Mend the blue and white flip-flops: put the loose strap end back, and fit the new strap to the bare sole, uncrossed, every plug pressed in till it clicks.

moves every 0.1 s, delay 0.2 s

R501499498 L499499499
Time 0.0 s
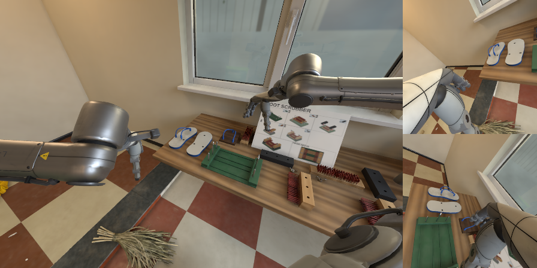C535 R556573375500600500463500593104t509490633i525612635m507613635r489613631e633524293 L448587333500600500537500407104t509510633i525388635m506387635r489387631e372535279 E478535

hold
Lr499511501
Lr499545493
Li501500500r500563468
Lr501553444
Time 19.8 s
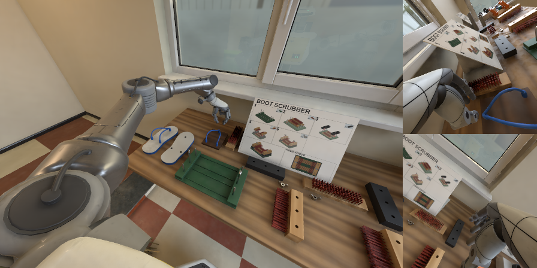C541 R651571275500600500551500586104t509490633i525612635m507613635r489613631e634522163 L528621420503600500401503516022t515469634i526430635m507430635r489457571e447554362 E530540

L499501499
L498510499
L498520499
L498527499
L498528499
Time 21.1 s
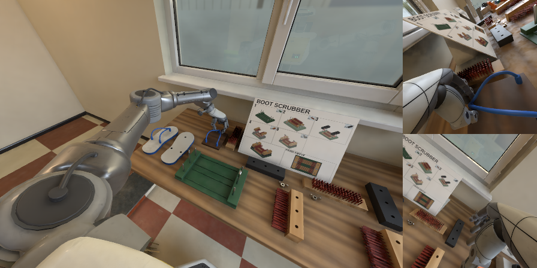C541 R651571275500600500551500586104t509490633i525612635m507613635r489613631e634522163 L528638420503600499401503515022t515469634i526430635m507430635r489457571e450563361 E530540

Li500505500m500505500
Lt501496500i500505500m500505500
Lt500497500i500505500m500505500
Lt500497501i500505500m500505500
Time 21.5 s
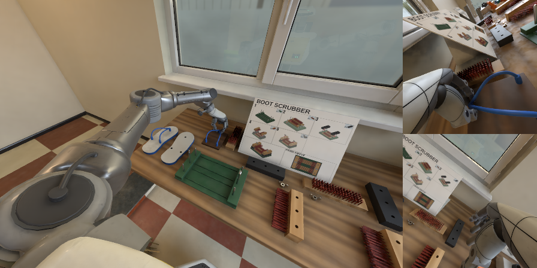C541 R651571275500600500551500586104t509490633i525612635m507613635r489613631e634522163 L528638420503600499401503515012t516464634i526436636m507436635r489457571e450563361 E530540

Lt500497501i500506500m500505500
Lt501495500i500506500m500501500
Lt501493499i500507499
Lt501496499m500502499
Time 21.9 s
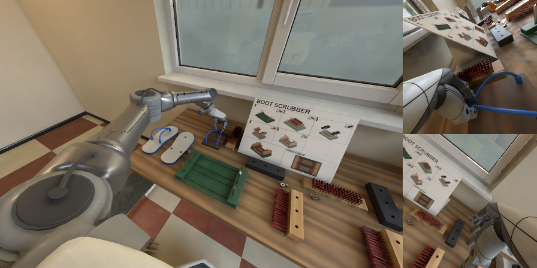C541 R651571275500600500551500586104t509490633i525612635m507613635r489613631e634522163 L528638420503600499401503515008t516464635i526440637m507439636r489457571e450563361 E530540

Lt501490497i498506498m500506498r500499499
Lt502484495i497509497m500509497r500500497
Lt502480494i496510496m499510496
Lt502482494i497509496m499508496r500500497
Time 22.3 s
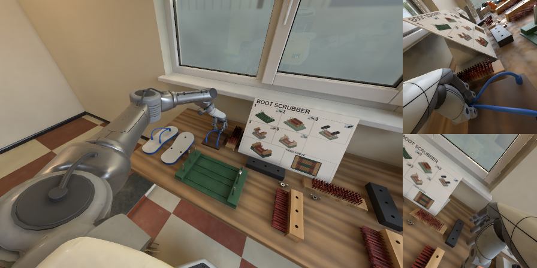C541 R651571275500600500551500586104t509490633i525612635m507613635r489613631e634522163 L528638420503600499401503515005t516462635i527442636m507440636r489456570e450563361 E530540

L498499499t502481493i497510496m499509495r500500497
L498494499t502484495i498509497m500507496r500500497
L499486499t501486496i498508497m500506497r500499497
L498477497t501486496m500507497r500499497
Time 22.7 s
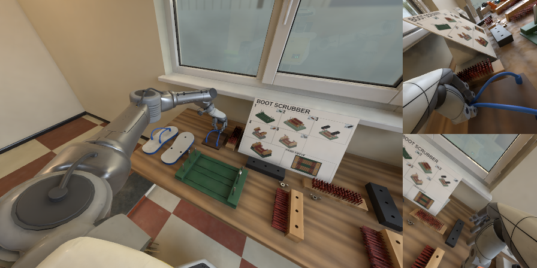C541 R651571275500600500551500586104t509490633i525612635m507613635r489613631e634522163 L527637419503600499401503515004t517461635i526442636m507441636r489457566e449563361 E530540

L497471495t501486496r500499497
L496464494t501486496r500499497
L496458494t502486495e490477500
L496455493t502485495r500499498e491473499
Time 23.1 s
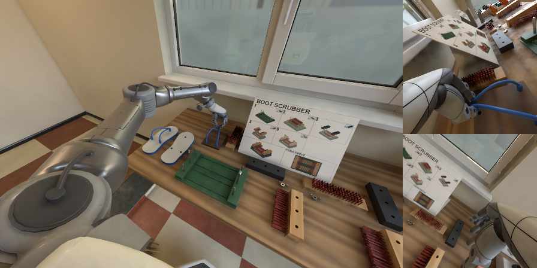C541 R651571275500600500551500586104t509490633i525612635m507613635r489613631e634522163 L527625418503600500401503515004t516462635i526442636m507442635r489455562e444556361 E530540

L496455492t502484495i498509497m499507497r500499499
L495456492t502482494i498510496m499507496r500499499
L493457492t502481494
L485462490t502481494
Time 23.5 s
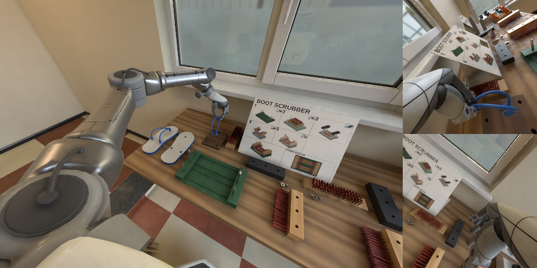C541 R651571275500600500551500586104t509490633i525612635m507613635r489613631e634522163 L525606415503600500401503515003t517461635i526442636m507442635r489454561e438545361 E530540

L475468488500499500500t502482494e474481492
L462482485500497500500t502482494e462485488
L454493483499497499500t502482494e456490484
L448500483499497499500t502482494
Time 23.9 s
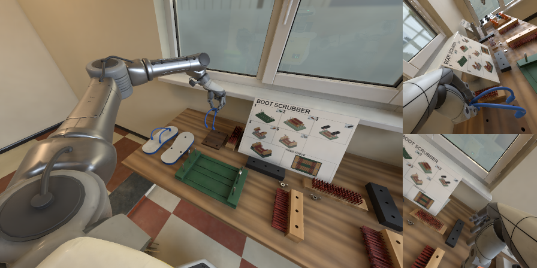C541 R651571275500600500551500586104t509490633i525612635m507613635r489613631e634522163 L515594411503600501401503512003t517461635i527442636m507442635r489454560e425537357 E530540

L446501483499497500500t502482494
L446501482499497500500t502482494
L447501482499497500500t502482494
L449501483499497500500t502482494
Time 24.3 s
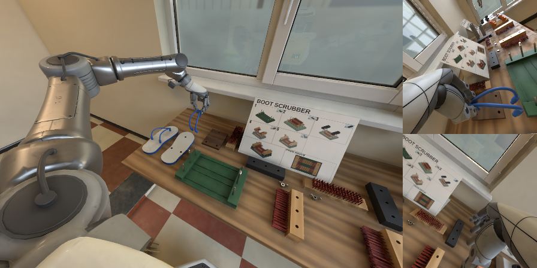C541 R651571275500600500551500586104t509490633i525612635m507613635r489613631e634522163 L493594403504600501400504508003t517461635i527442636m507442635r489454560e405534347 E530540

L453502484499497501500t502482494
L463508487499497501500t502482494
L474515491t502482494e488496488
L486522496t502482494
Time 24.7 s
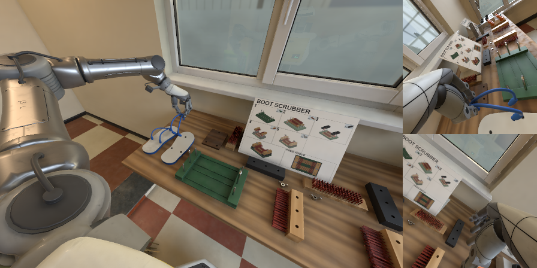C541 R651571275500600500551500586104t509490633i525612635m507613635r489613631e635522163 L474595397504600501400504503002t517461635i527442636m507442635r489454560e391531336 E530540

L494525498500500500500t501487496i497508498m500505498
L499524499t501487496
L499519499t501487496
L499511499t502486496
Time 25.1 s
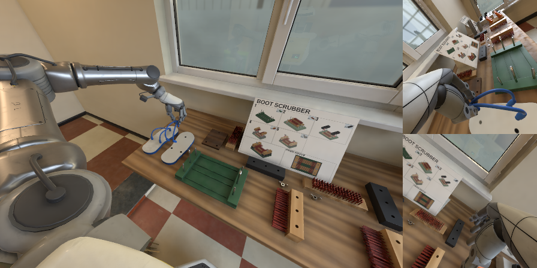C541 R651571275500600500551500586104t509490633i525612635m507613635r489613631e634523163 L470606396504600500400504502003t516462635i526442637m507442635r489454560e390532335 E530540

hold
hold
Lt502485496i498509497m499506498
hold
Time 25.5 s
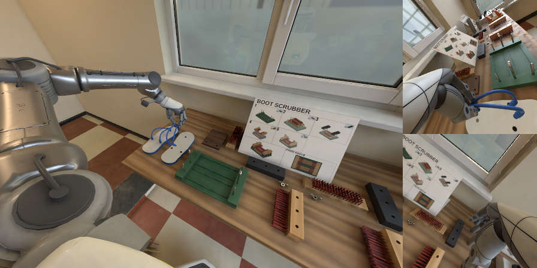C541 R651571275500600500551500586104t509490633i525612635m507613635r489613631e634522163 L470609396504600500400504502004t516462635i526442637m507442635r489454560e390533336 E530540

L500499499t502485495
Lt502484495m500506497
L501499499
hold
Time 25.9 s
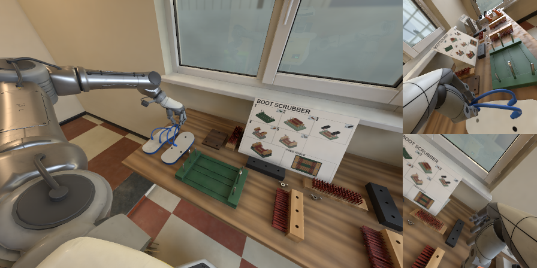C541 R651571275500600500551500586104t509490633i525612635m507613635r489613631e634522163 L470609396504600500400504502003t516462635i526442637m506443636r489454560e390533336 E530540

hold
hold
hold
hold
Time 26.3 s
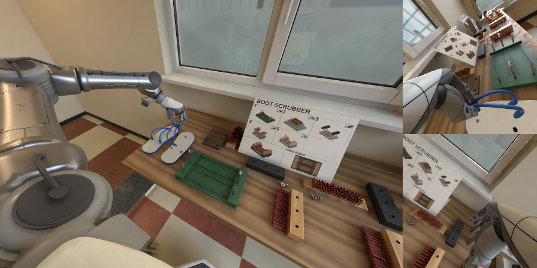C541 R651571275500600500551500586104t509490633i525612635m507613635r489613631e634522163 L470609396504600500400504502003t516462635i526442637m507443636r489454560e390533336 E530540

hold
L499509499
L499520499
L500525501499500501500
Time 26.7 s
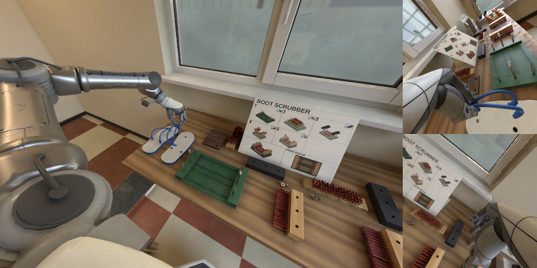C541 R651571275500600500551500586104t509490633i525612635m507613635r489613631e634522163 L470610396504600501400504502003t516462635i526442637m507443636r489454560e390534336 E530540

L502524504
L504521509500500500500
L506516513t502484495i498510497
L507514516t502484495i498509497
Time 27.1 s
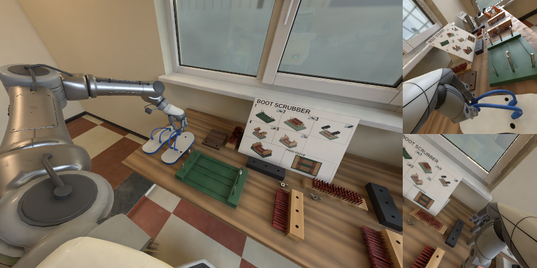C541 R651571275500600500551500586104t509490633i525612635m507613635r489613631e634522163 L472622399503600499400503502003t516462635i526442637m507443636r489454560e393539340 E530540

L508513516t502484495
L508514514t502482495i497509497m500507497e517509513
L507514512t502483495m500506497e516509512
L505512509t502482495
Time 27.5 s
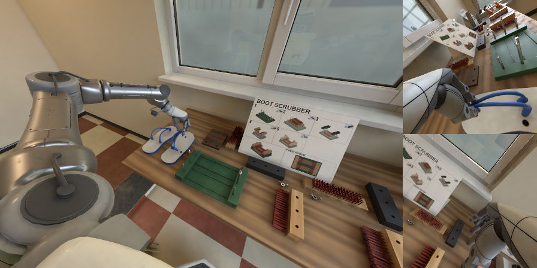C541 R651571275500600500551500586104t509490633i525612635m507613635r489613631e634522163 L475627405503600499400503502003t516463636i527444636m507443635r489454560e400544345 E530540

L502511505t502482495
L500506501t502482495
Lt502482495
L500499499t502482495
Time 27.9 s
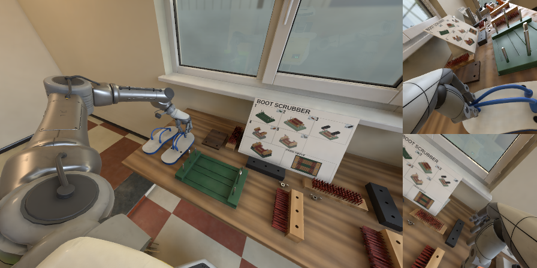C541 R651571275500600500551500586104t509490633i525612635m507613635r489613631e634522163 L476632408503600499400503502003t516463636i527444636m507443636r489454560e403547347 E530540

Lt502482495
Lt502482495
Lt502482495m499507497
L500499501t502482495
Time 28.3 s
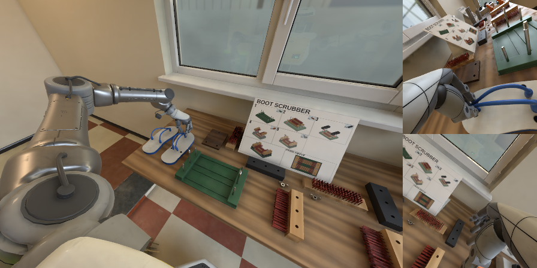C541 R651571275500600500551500586104t509490633i525612635m507613635r489613631e634522163 L476632408503600500400503502003t516463636i527444636m507443636r489454560e403547347 E530540

L500500503t502482495
L501500503t502482495i497509497
Lt502482495
L501500500t502482495
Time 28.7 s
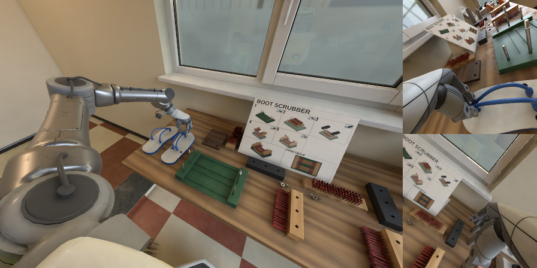C541 R651571275500600500551500586104t509490633i525612635m507613635r489613631e634522163 L477633409503600499400503502003t516463636i527443637m507443636r489454560e404548348 E530540

L501502500t502482495
L501504500t502482495
L500505500t502482495
L500508500t502480494i497510496m500508496
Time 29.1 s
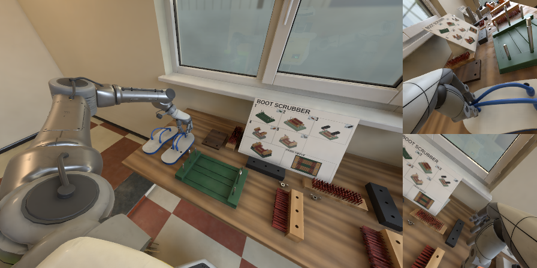C541 R651571275500600500551500586104t509490633i525612635m507613635r489613631e634522163 L477633410503600500400503502003t516463636i526443637m507443636r489454560e404549349 E530540

L500512499t503479493i497511496m499509496
L500515499t503477492i497512495m499509495
L500518499t503478493i497512496
L500519499t503479493
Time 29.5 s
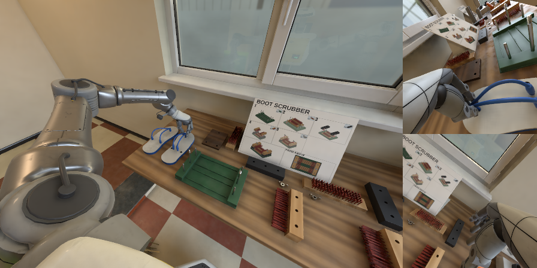C540 R651571275500600500551500586104t509490633i525612635m507613635r489613631e635523164 L477635411503600500400503502001t516461635i527443636m506445635r489454560e405550350 E530540

L499519499t502479493
Lt503479493
Lt503478493m500505498
L500514499t503478493
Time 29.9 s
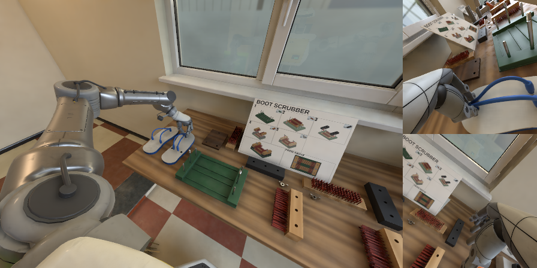C540 R651572275500600500551500586104t509490633i525612635m507613635r489613631e635524165 L477636411503600500400503502000t516462635i528444636m506447633r489454560e405551351 E530540

L499509499t503478493
L499507499t503478493
Lt503478493
Lt503478493
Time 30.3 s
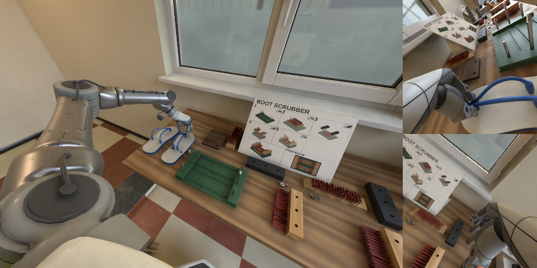C540 R651571275500600500551500586104t509490633i525612635m507613635r489613631e635524164 L477635410503600500400503502000t516462636i528444636m507447634r489454560e405551350 E530540

Lt503478493
Lt503478493
Lt503478493
Lt503478493
